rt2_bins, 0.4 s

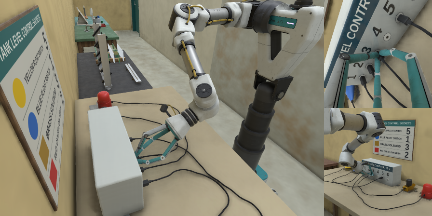R 697 135 58, 85 2 -52, -52 -1 -86, 5, tips 0 -4 197, 11 4 199, -10 4 199. Base. Camera 793 578 535, -32 -78 -53, -93 36 3

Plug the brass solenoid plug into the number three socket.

0 126 128 129 128 128 128 242 128 118 131 149 139 137 106 138 137 128 128 128
